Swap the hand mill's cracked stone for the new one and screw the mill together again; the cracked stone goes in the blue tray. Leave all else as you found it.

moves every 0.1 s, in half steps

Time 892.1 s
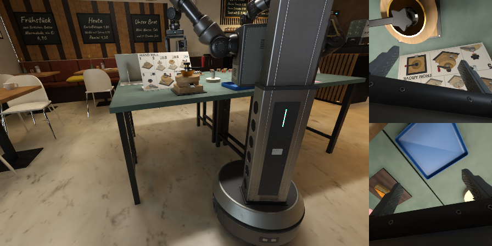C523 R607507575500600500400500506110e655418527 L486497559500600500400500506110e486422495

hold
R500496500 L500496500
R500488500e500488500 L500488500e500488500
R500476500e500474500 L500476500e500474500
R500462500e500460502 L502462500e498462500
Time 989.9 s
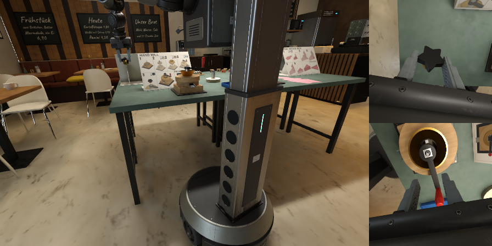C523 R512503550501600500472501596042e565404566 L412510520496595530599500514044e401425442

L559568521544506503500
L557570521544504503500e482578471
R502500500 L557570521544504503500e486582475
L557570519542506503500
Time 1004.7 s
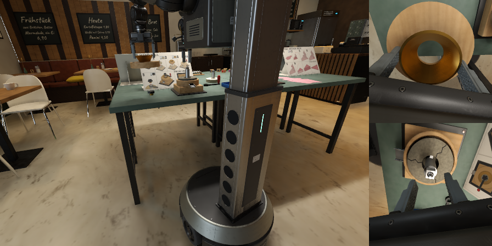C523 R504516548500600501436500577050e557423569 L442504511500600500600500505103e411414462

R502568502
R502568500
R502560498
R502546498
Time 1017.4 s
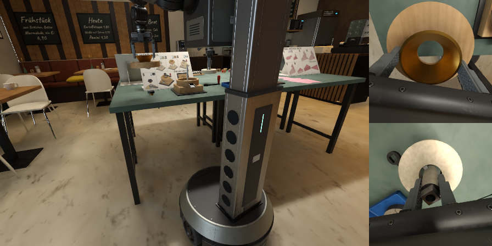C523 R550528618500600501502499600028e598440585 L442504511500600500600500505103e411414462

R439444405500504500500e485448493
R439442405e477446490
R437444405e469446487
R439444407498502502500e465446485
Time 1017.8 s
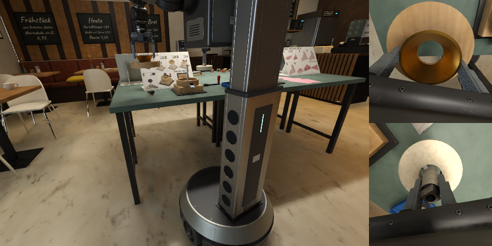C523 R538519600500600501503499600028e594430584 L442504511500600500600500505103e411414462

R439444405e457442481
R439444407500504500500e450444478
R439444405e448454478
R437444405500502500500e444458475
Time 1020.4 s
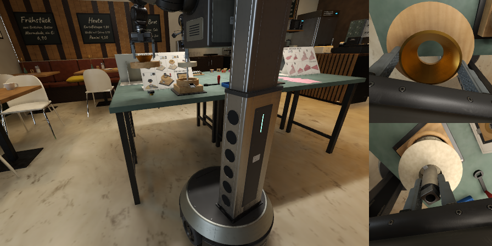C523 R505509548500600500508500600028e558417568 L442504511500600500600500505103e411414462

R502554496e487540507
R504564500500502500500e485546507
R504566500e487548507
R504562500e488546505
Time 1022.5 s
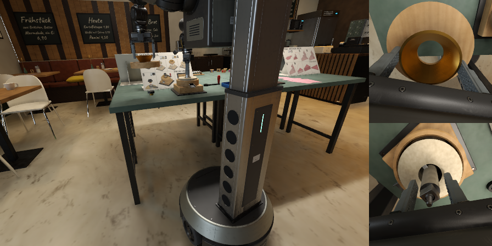C523 R505533548500600500509500600050e554435571 L442504511500600500600500505103e411414462

R500434500e509446493 L514496505
R500416498 L535494519
R509416507500498500492 L563494535
R526432526500494500500 L586492551
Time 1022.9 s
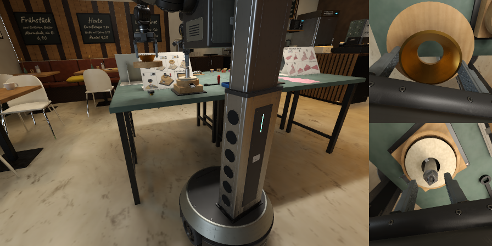C523 R505519548500600500508500600047e557423570 L448504514500600500600500505103e414414468

R548468550500488500500 L602494560
R565510567500484500500 L609492565e577488590
R574540576500482500500 L609494563e581490587
R576552578500482498500 L608492561e584492579
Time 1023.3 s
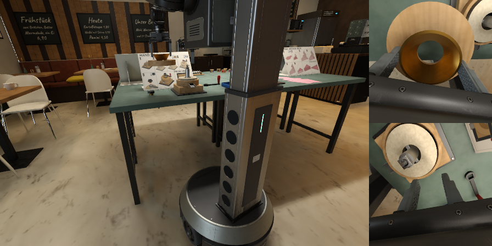C523 R516518560500600500499500600042e569422575 L468503526500600500600500505103e428412485

R574554578500482500500 L606492559e590498575
R574554576500482500500 L606492559e593500570
R576552578500482500500 L606494559e595502564
R576552578500482500500 L606494561e600502558
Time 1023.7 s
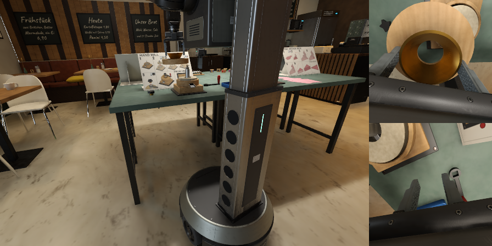C523 R530529576500600500486500599042e583428581 L488503539500600500600500505103e446412500

R574552576500482500500 L594494554
R572552576502482500500 L577494542
R565548567502482500500e553538510 L548494526
R552536554502486500500e544536507 L521496512
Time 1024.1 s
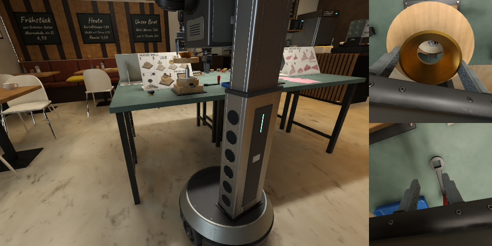C523 R544539591500600500474500597042e595435584 L504502548500600500600500505103e461413507

R533524535500492500500e528526504
R515508517e516514503
Re504504500 L498496498
hold
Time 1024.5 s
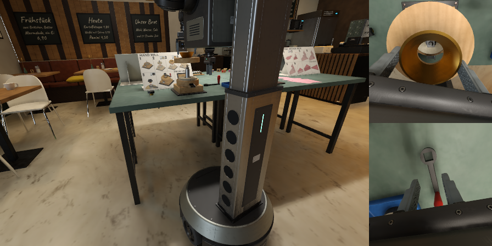C523 R549542596500600500470500596042e599439585 L504502548500600500600500505103e462413508

R500500498
hold
hold
hold
R498500500
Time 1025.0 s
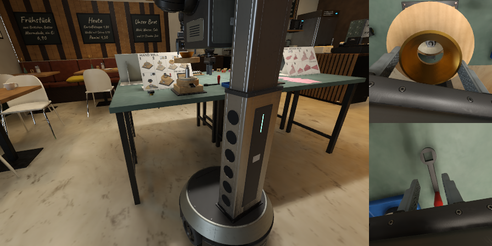C523 R549542596500600500471500596042e599439585 L505502548500600500600500505103e462413507

hold
hold
hold
R502514500 L500518498
R504528500 L502542498
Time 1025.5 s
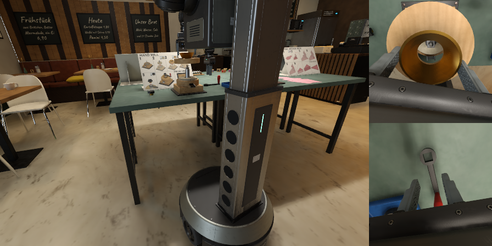C523 R549544596500600500471500596042e599439585 L505505548500600500600500505103e462414508

R506540500 L502566498
R504542502 L500572500
R506548500 L500576498
R506548500e502544502 L500572498
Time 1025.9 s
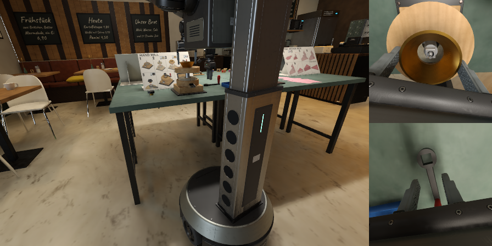C523 R550553596500600500471500596042e598445586 L505519548500600500600500505103e461424511

R506544498e506546500 L500560498
R504538500e504542500 L500544500
R502532500e496528500 L500530498
R502528500e494522500 L500522498
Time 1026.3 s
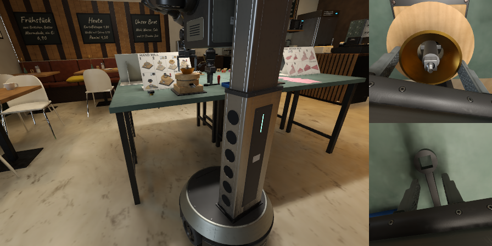C523 R550560596500600500471500596042e598453586 L505529548500600500600500505103e462431513

R500522498 L500520498
R500520498 L500518500
L500510500
R502504500
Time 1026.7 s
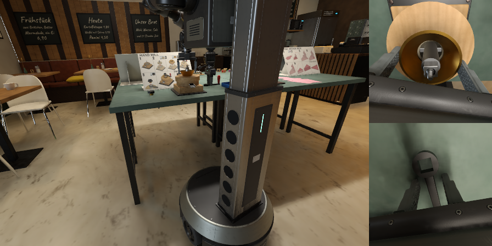C523 R550564596500600500471500596042e597456585 L505532548500600500600500505103e462434514

hold
hold
hold
R498500498500500500460 L500502498500500500510
R498500498500500500460
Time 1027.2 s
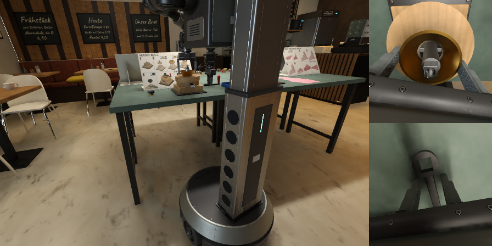C523 R551564596500600500471500596030e597456585 L505532548500600500600500505103e462434514

R500500500500500500462
hold
hold
hold
R500486500 L500486500
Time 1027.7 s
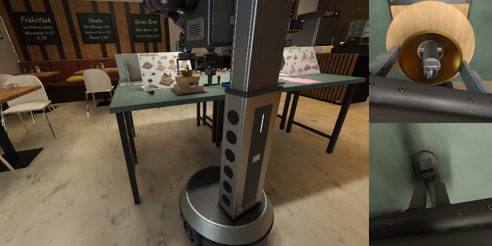C523 R551564596500600500471500596015e597456585 L505532548500600500600500505110e462434514

R500466498 L500464500
R498442498 L496438498500500500460
R496424496 L486420495500500500460
R485416483 L463420487500500500460e468436471
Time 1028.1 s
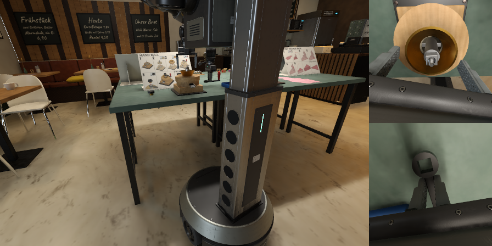C523 R550555596500600500471500596015e600450586 L504522548500600500600500505102e460427512

R469414463 L429440478500500500460
R452420444 L406472472
R441426435 L394500470
R437432429 L394526470
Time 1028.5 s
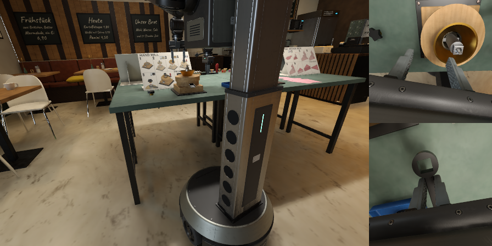C523 R543539587499600500471500596015e596440585 L488514543500600501600500505062e447420503

R439434429e447454490 L402544470
R442432427e441450485 L408556473
R441432429 L408562473500502502500
R439434429 L410564473
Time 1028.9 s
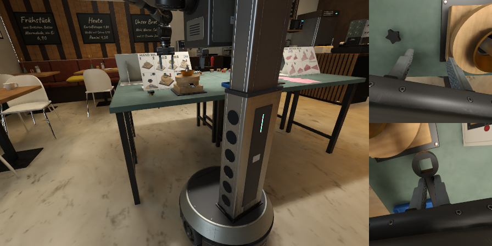C523 R531526573500600500471500596015e586431582 L469525537500600500600500504062e433427496

R437434429 L408564473
R438438427e430442466 L410562475e451536462
R438442425e427436458 L410562475e453536462
R445464431e431456460 L422556476e461532467
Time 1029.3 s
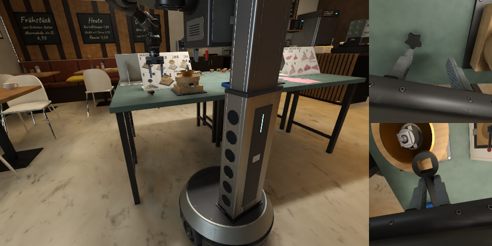C523 R519514558500600500471500596015e573420576 L451537532500600500600500504062e423434489

R456494446 L435544481
R474514468 L459530489
R489512487 L482512497
R500504498500500500500
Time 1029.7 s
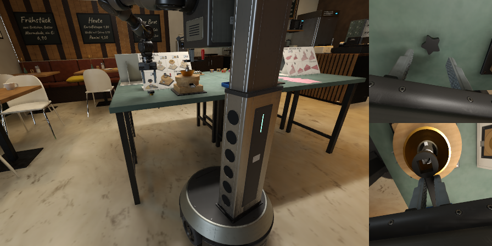C523 R513514551500600500471500596015e565420573 L442544529500600500600500504062e419438485

hold
R502498498
L500500500
hold
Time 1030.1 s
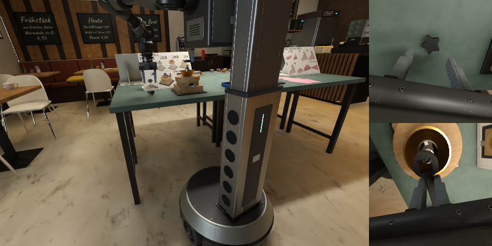C523 R513514550500600500471500596015e565420573 L442544529500600500600500504062e419438485

L500500500
R502500502
hold
hold
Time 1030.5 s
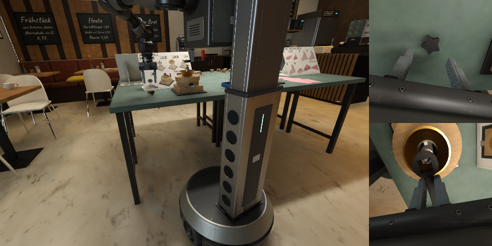C523 R513514551500600500470500596015e565420573 L442544529500600500600500504062e419438485

R500498500 L500500500
hold
R500500500 L502502500
R500514500 L502518502500502500500
R500530498 L502536502
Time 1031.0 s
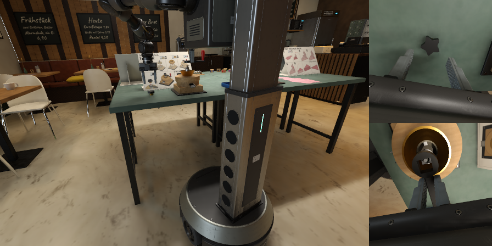C523 R513516551500600500470500596015e564421573 L442546529500600500600500503062e419439485

R500536500500498500500 L500554504
R500534500 L498560504
R500526500 L500556504
R500522498 L500544500
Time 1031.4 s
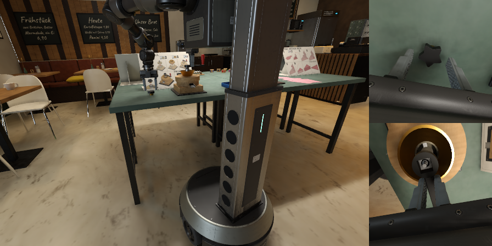C523 R513522551500600500470500595015e563426574 L442557530500600500600500503062e420447487

R500520498 L502534500e500538500
R500518500 L500526500e498534498
R500512500 L500516500e496522494
hold
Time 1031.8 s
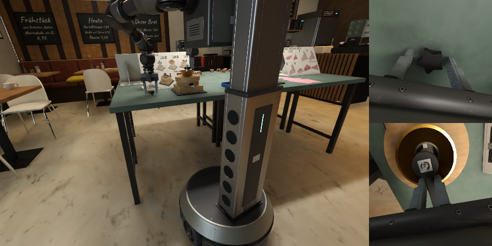C523 R513525551500600500470500595015e562428574 L442561530500600500600500503062e420453487

hold
hold
R502504500500500498527 L500500500500500500460
L500500500500500500460
L500500500500500500460
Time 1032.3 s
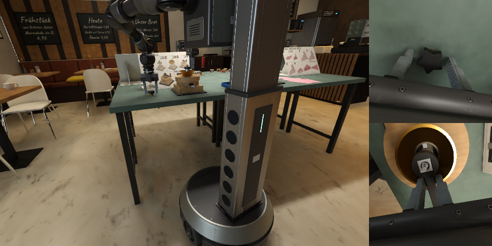C523 R513526551500600500470500595028e562428574 L442561530500600500600500503060e420454487

L500500500500500500460
L500500500500500500460
L500498500500500500490
R504498500500500500540 L500496500500500500490
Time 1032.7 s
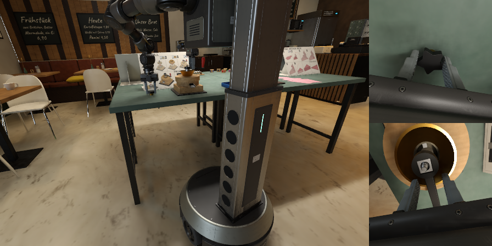C523 R513526551500600500470500595042e562429574 L442561530500600500600500503044e420454487

R519490512500500500540 L500476500500500500490
R538482523500500500540 L506452500500494500500
R563474539500500500539 L527428508500462500500
R582468549 L551420512500428500500
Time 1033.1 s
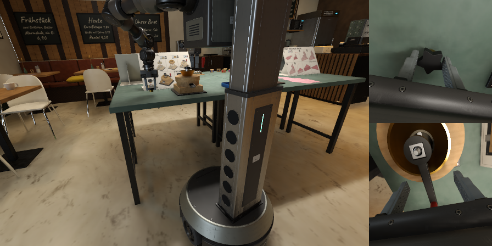C523 R519523555500600500470500595083e570426577 L444554530500600501599500512044e419449486

R594464556 L569424518500402500500
R596464556e609468515 L577436520498392500500e528480532
R592464555e610468509 L577444520498388498500e535482535
R590464555e608474503 L576446522500388498500e541468539
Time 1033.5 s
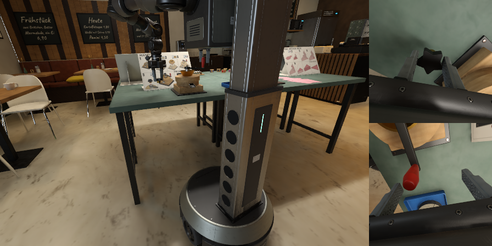C523 R538516566500600500470500595110e591420581 L458540534500600500568500573044e424445491

R592462555e608478499 L577444520500386500500e547458538
R592462555e607482492 L577444520500384500500e553450542
R594464556e603486488 L577446520500386500500e555448536
R590466553e596488484 L579446520500386498500e557452535
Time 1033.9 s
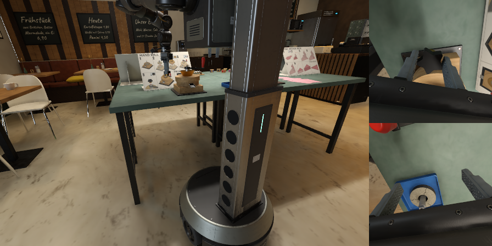C523 R555508578500600500469500595110e612417580 L472529539499600501497499600044e434435499

R575472544 L577446520500386498500e562450531
R554480532 L577444520500386498500e560460529
R529488518 L575446520500386500500e566456527
L575452520500386500500e564464525
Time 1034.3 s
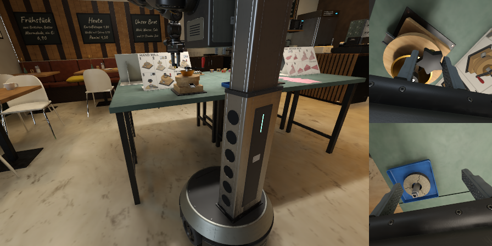C523 R567504585500600500469500595110e624416577 L488519543500600500428499570044e446427505

L574462522500388498500e568466523
L573470520500390498500e563480521
L561480517500408498500e551492518
L545488512500432500500e535506515
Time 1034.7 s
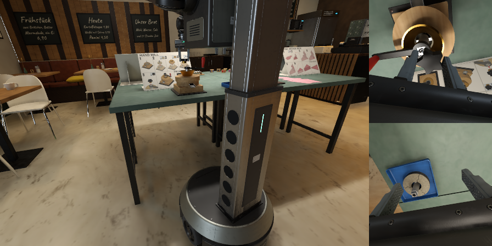C523 R567504585500600500470500595110e624416577 L502512547500600500400500505044e458422509

L526494506500462500500
hold
hold
hold
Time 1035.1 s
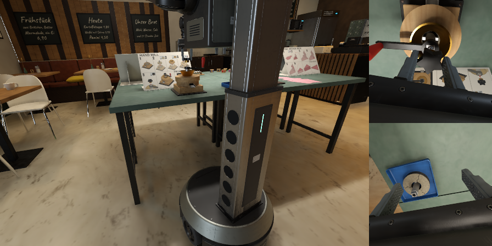C523 R567504585500600500470500595110e624416577 L505512548500600500401500488044e461423511

hold
L500510498
L500522498
L498526498
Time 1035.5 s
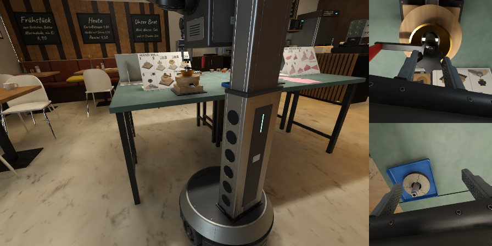C523 R567504585500600500470500595110e624416577 L505514548500600500401500488044e460425511

L498520500
L498516500
L500514498
L500512500
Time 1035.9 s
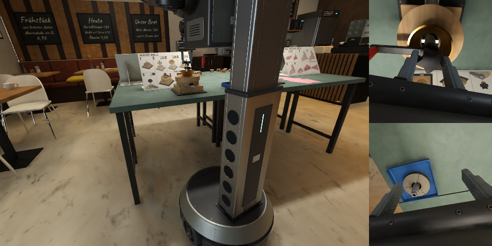C523 R567504585500600500470500595110e624416577 L505517548500600500401500488044e460427512

hold
hold
hold
L498502500500550500500
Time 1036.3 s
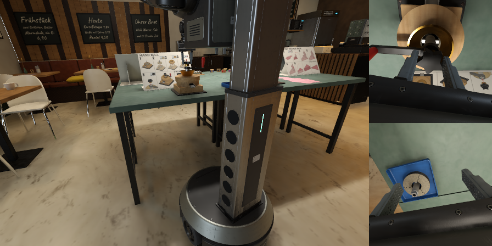C523 R567504585500600500470500595110e624416577 L505518548500600500401500488044e460428512

R500500500 L498502500500600500500e508476497
L498502500500628500500
L500502500500630500500
L500502500500632500500e516470495
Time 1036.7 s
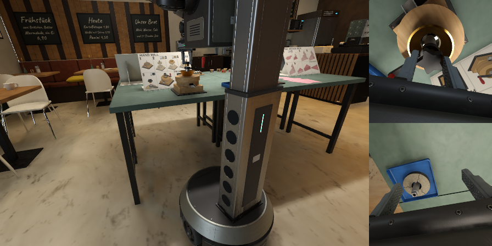C523 R567504585500600500470500595110e624416577 L505518548500600500419500559044e462423511

L500502500500634500500
L500502500500634500500
L500502500500632502500e522468496
L500502500500632502500
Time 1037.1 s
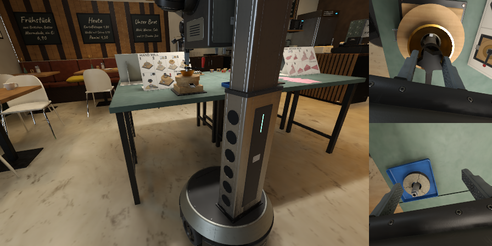C523 R567504585500600500470500595110e624416577 L505518548500600500496500600044e466417510

L500504500500632500500
L500504498500632500500e514486497
L500504498500632502500e506498500
L500504498500632502500
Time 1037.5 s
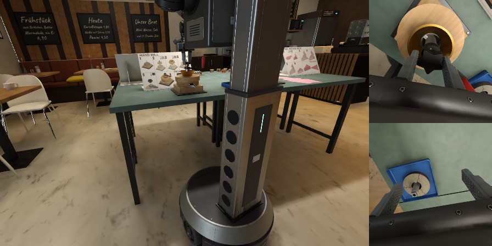C523 R567504585500600500470500595110e624416577 L505518548500600500576500565044e468413510

L500504498500632500500e500504502
L500504498500632500500e502504502
L500504498500632502500e498506502
L500504498500632502500e502502502
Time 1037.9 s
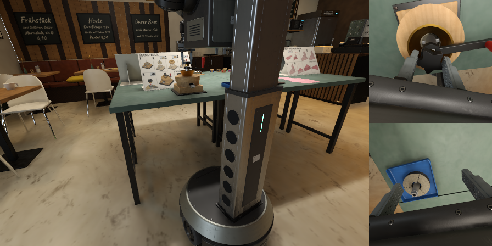C523 R567504585500600500470500595110e624415577 L505518548500600500598500481044e468413510

R498500500 L498504498500630502500e502500500
L498504498500632502500e500502500
L498504498500632502500
L498504498500632502500e500504502
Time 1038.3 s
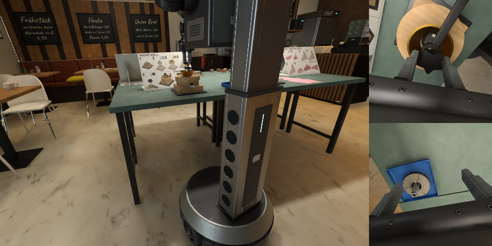C523 R567504585500600500470500595110e624416577 L505518548500600500547500412044e469413509

L498504498500632502500e496506502
L498504498500632500500
L498504498500632500500e500500500
L498504498500630502500
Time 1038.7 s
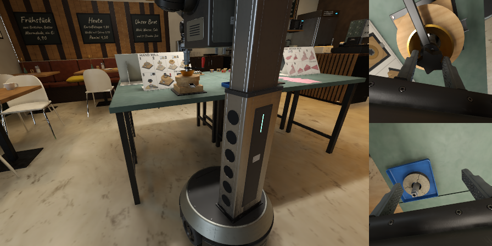C523 R567504585500600500470500595110e624416577 L505518548500600500461500408044e469413510

L498504498500624500500e508492499
L498504498500584500500
hold
R500500500
